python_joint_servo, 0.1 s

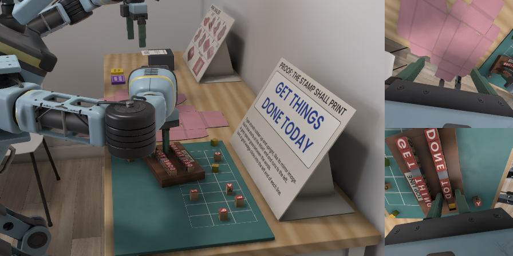R joints 122 54 -89 120 -92 90 -22, 451 -232 50, 2 0 -100, -100 3 -2, 30. L joints 137 26 -72 87 102 -115 65, 519 137 273, 0 0 -100, 0 -100 0, 110. Torso joints 328. Base. Camera 74 -1271 620, 38 83 -41, 91 -42 1
right.servo_j([2.121, 0.937, -1.562, 2.103, -1.598, 1.566, -0.377])
right.gripper.move(0.030)
left.servo_j([2.384, 0.460, -1.251, 1.510, 1.787, -2.005, 1.134])
left.gripper.move(0.110)
torso.move(0.328)
base.move(0.000, 0.000, 0.000)

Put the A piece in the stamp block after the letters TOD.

right.servo_j([2.122, 0.936, -1.561, 2.102, -1.597, 1.566, -0.377])
